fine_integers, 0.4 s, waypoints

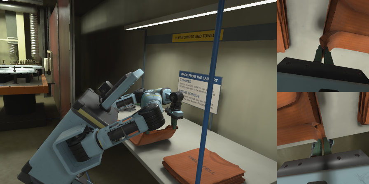R 417 51 934, 0 1 -100, 40 -92 0, 7. L 607 135 934, 0 1 -100, -40 92 0, 8. Base. Camera 256 -1042 1404, 8 98 -20, 100 -7 6
41722,5106,93421,-30689,-6428,-86,720,60660,13484,93439,-6455,30690,88,808,0,0,0

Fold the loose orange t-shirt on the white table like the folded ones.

40366,8246,97266,-30751,-6449,-60,730,59396,16589,97313,-6445,30714,1,470,0,3,2
